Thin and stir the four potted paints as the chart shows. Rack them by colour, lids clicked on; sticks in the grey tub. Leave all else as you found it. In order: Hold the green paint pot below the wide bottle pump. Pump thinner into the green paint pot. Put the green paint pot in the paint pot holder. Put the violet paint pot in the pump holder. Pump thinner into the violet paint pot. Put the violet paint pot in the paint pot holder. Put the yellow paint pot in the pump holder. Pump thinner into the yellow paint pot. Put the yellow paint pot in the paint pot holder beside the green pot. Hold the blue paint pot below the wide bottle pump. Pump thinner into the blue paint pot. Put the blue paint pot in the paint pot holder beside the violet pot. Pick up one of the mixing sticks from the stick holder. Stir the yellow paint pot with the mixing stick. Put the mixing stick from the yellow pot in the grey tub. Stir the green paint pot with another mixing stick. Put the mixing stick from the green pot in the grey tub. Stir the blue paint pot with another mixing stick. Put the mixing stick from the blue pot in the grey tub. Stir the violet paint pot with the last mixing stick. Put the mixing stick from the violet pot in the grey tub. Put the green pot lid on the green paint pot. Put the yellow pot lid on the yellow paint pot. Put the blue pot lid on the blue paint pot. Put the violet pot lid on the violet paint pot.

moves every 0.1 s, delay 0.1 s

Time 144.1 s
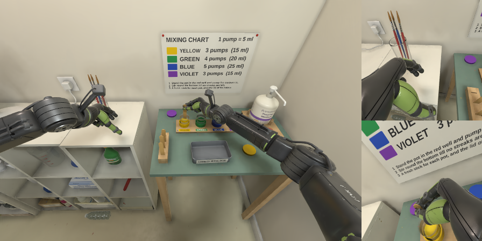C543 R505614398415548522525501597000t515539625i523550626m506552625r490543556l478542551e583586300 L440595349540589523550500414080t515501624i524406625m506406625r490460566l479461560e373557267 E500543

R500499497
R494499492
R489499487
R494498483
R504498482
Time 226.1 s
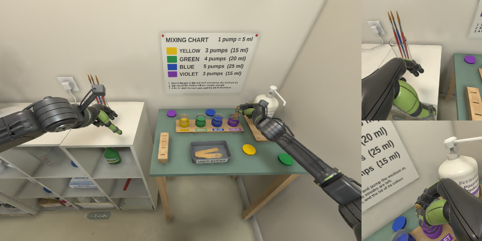C543 R572613394441547566570489570000t514540624i523553624m506551625r490543556l478542551e610595273 L439595349540589523550500414080t515501624i524406625m506406625r490460566l479461560e373557267 E500543

R501498512
R500498503
hold
hold
hold
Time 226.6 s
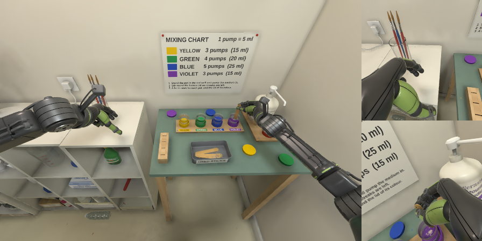C543 R574613398441547566570489571000t514540624i523553624m506551625r490543556l478542551e609593276 L440595349540589523550500414080t515501624i524406625m506406625r490460566l479461560e373557266 E500543

hold
R491499498
R484499495
R486499488
R495498483
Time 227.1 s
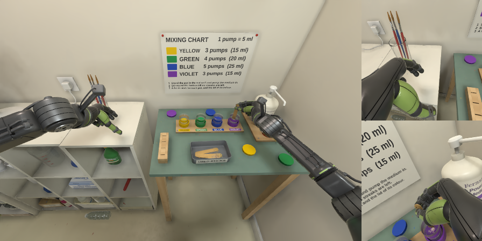C543 R570613397441547566570489571000t514540624i523553624m506551625r490543556l478542551e607595276 L439595349540589523550500414080t515501624i524406625m506406625r490460566l479461560e373557267 E500543

R507499488e509496492
R515499498
R514499510
R506499516
R493499510
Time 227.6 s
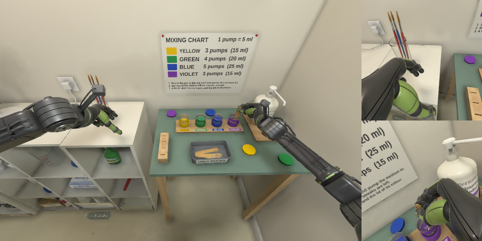C543 R573613395441547566570489570000t514540624i523553624m506551625r490543556l478542551e610594274 L439595349540589523550500414080t515501624i524406625m506406625r490460566l479461560e373557267 E500543

R485499499
R486499488
R495498482
R507498488
R515498499
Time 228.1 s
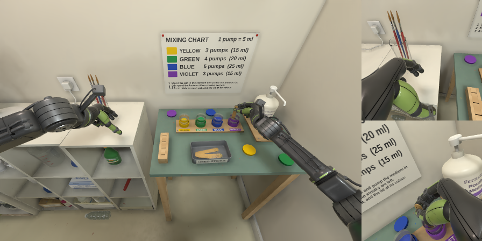C543 R569613394441547566570489570000t514540624i523553624m506551625r490543556l478542551e609596273 L440595349540589523550500414080t515501624i524406625m506406625r490460566l479461560e373557267 E500543

R514499510
R506500515
R493499510
R485498499
R486498488e500505496
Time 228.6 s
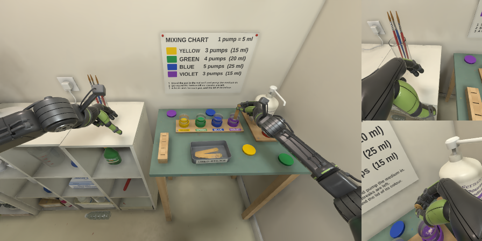C543 R572613398441547566570489571000t514540624i523553624m506551625r490543556l478542551e608594276 L439595349540589523550500414080t515501624i524406625m506406625r490460566l479461560e373557267 E500543

R495498482
R507499488
R515499499
R514500510
R506499515
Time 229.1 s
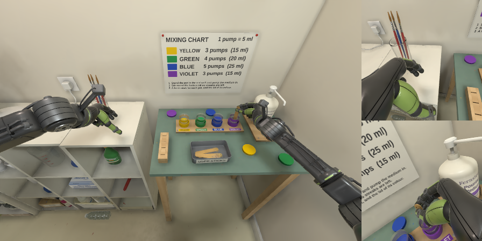C543 R572613394441547566570489570000t514540624i523553624m506551625r490543556l478542551e610595273 L439594349540589523550500414080t515501624i524406625m506406625r490460566l479461560e373557267 E500543

R493498510
R484499500
R486499488
R495498482
R508498487
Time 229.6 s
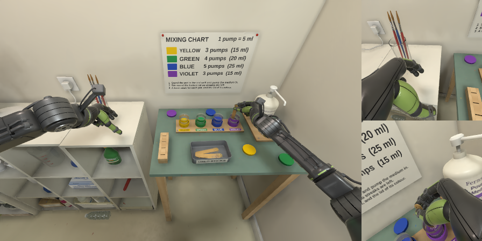C543 R569613396441547566570489571000t514540624i523553624m506551625r490543556l478542551e608596275 L440595349540589523550500414080t515501624i524406625m506406625r490460566l479461560e373557266 E500543

R516499498
R514499510e502490508
R505499516
R493499511
R484499500
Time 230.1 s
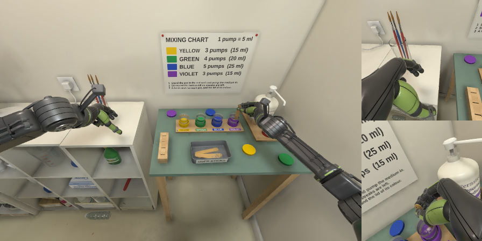C543 R574613397441547566570489571000t514540624i523553624m506551625r490543556l478542551e609593275 L439595349540589523550500414080t515501624i524406625m506406625r490460566l479461560e373557267 E500543

R486498488
R494498481
R508498487
R516499499
R514500511
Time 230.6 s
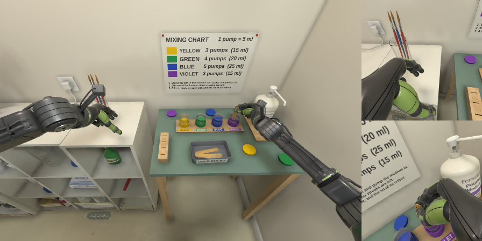C543 R570613393441547566570489570000t514540624i523553624m506551625r490543556l478542551e610596273 L440595349540589523550500414080t515501624i524406625m506406625r490460566l479461560e373557267 E500543

R505500516
R493499510
R485498499
R486498487e500504495
R495498482
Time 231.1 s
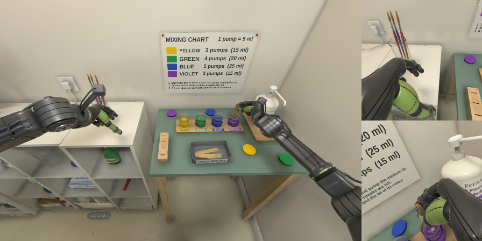C543 R570613397441547566570489571000t514540624i523553624m506551625r490543556l478542551e607595276 L440595349540589523550500414080t515501624i524406625m506406625r490460566l479461560e373557266 E500543

R507499488
R515499499
R514499510
R507499515
R501498511
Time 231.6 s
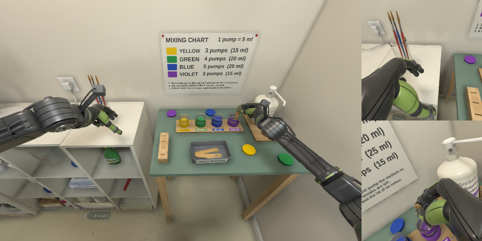C543 R573613395441547566570489570000t514540624i523553624m506551625r490543556l478542551e610594274 L439595349540589523550500414080t515501624i524406625m506406625r490460566l479461560e373557267 E500543

hold
hold
hold
R501499499
hold
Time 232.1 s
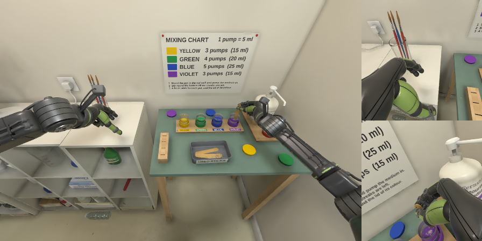C543 R574613398441547566570489571000t514540624i523553624m506551625r490543556l478542551e609593276 L440595349540589523550500414080t515501624i524406625m506406625r490460566l479461560e373557267 E500543

hold
R491499498
R483499495
R485499488
R495498483
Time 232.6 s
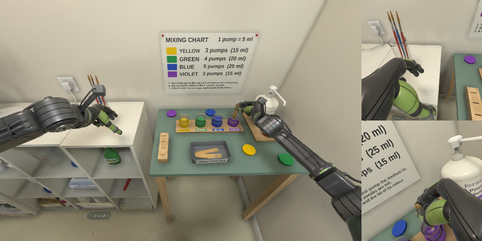C543 R570613397441547566570489571000t514540624i523553624m506551625r490543556l478542551e607595276 L440595349540589523550500414080t515501624i524406625m506406625r490460566l479461560e373557267 E500543

R507499488
R516499498
R514499509
R506499515e497492514
R493499510
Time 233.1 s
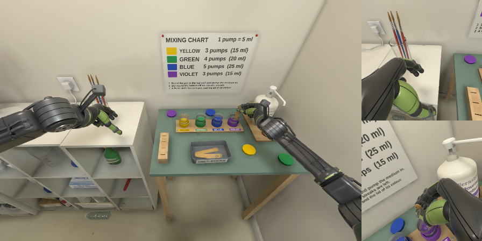C543 R573613395441547566570489570000t514540624i523553624m506551625r490543556l478542551e609595274 L439595349540589523550500414080t515501624i524406625m506406625r490460566l479461560e373557267 E500543

R485498500
R486498488
R494499482
R507499488
R516499499
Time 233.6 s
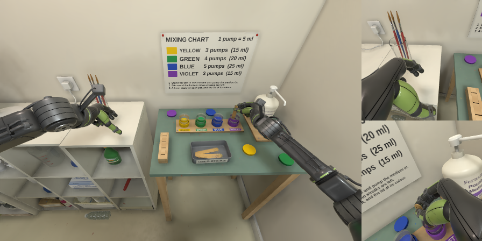C543 R569613394441547566570489570000t514540624i523553624m506551625r490543556l478542551e609596273 L440595349540589523550500414080t515501624i524406625m506406625r490460566l479461560e373557267 E500543

R514499510
R506499515
R493498510
R485499499
R486499488
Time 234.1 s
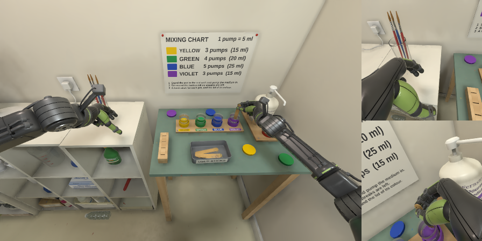C543 R573613398441547566570489571000t514540624i523553624m506551625r490543556l478542551e608594276 L439595349540589523550500414080t515501624i524406625m506406625r490460566l479461560e373557267 E500543

R494498482
R507498488e509496492
R516499499
R514499510
R505500515
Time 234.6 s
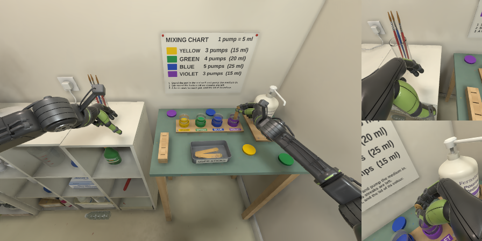C543 R572613394441547566570489570000t514540624i523553624m506551625r490543556l478542551e610595273 L440594349540589523550500414080t515501624i524406625m506406625r490460566l479461560e373557267 E500543

R493498510
R485498500
R486499488
R494499482
R508498487
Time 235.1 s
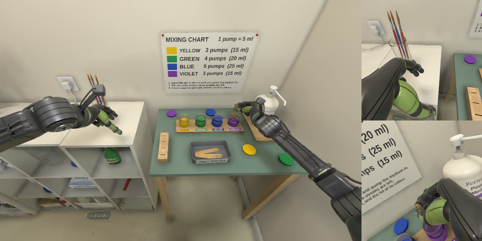C543 R569613396441547566570489571000t514540624i523553624m506551625r490543556l478542551e608596275 L440595349540589523550500414080t515501624i524406625m506406625r490460566l479461560e373557266 E500543

R516499498
R514499510
R505499516
R493499510
R485499499e494503505
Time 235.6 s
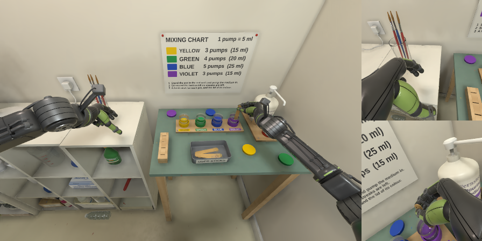C543 R573613397441547566570489571000t514540624i523553624m506551625r490543556l478542551e609594275 L439595349540589523550500414080t515501624i524406625m506406625r490460566l479461560e373557267 E500543

R486498488
R494498482
R507499488
R516499499
R514499510
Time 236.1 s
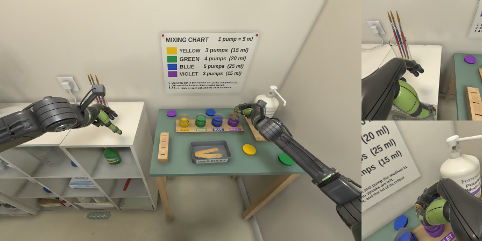C543 R570613393441547566570489570000t514540624i523553624m506551625r490543556l478542551e610596273 L440595349540589523550500414080t515501624i524406625m506406625r490460566l479461560e373557267 E500543

R506499515
R493499510
R485498500
R491493493
R502486491
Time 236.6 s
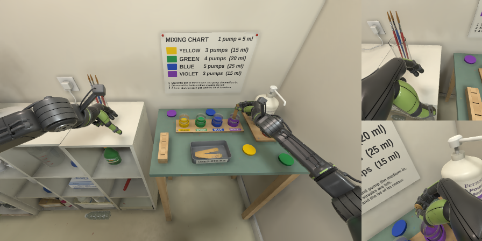C543 R571613397441547566570489571000t514540624i523553624m506551625r490543556l478542551e607595276 L440595349540589523550500414080t515501624i524406625m506406625r490460566l479461560e373557266 E500543

R507476495
R505469500e510480505
R503469503
R502476502
R501487500
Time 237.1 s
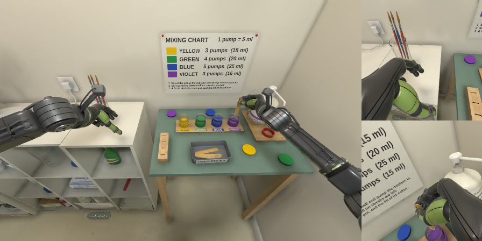C543 R572601397441547566570489570000t514540624i523553624m506551625r490543556l478542551e612589276 L439595349540589523550500414080t515501624i524406625m506406625r490460566l479461560e373557267 E500543

R501494499
hold
hold
R499495498499499498500
R496490497498498496500
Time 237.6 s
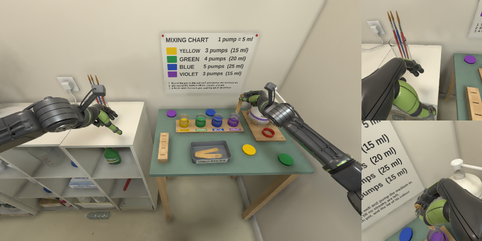C543 R573598397441547566570489570000t514540624i523553624m506551625r490543556l478542551e612587277 L440595349540589523550500414080t515501624i524406625m506406625r490460566l479461560e373557267 E500543

R490488491497497492500
R483490484495496487500
R475495477493494484500
R470501472493494483500
R467506470493494483500
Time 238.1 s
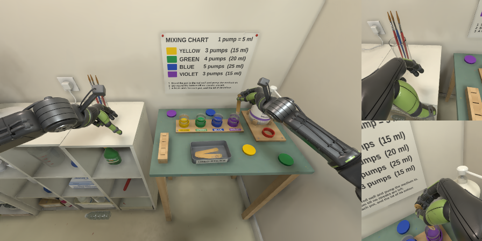C543 R566595391447562558563482576000t514540624i523553624m506551625r490543556l478542551e615582278 L440595349540589523550500414080t515501624i524406625m506406625r490460566l479461560e373557267 E500543

R465508469493493483500e497495508
R463510468492493483500e494496511
R463512466492494483500i499494498e490500513
R462513466493494483500e486502515
R463514467493493483500
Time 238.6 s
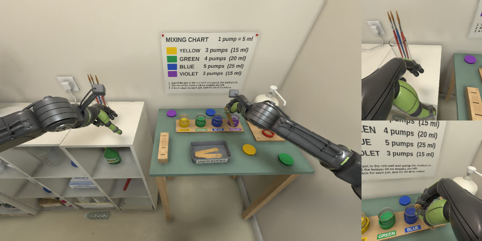C543 R548600373465583543547475585000t514540624i523553624m506551625r490543556l478542551e612580282 L440595349540589523550500414080t515501624i524406625m506406625r490460566l479461560e373557267 E500543

R464515468492493483500
R466517470492494483500
R469520473492494483500
R472523475493493483500
R476528479493493483500e473505517
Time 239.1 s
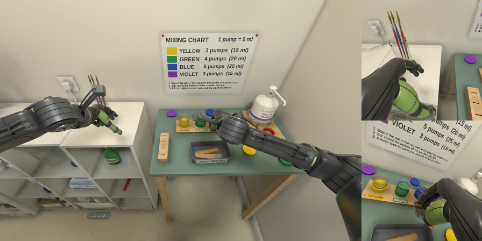C543 R531610357489595529529475593000t514540624i523552625m506551625r490543556l478542551e601583292 L440595349540589523550500414080t515501624i524406625m506406625r490460566l479461560e373557267 E500543

R480531483493494483500
R486533488493495484500
R490533491493495486500
R495527495495496489500
R499516498498497494500
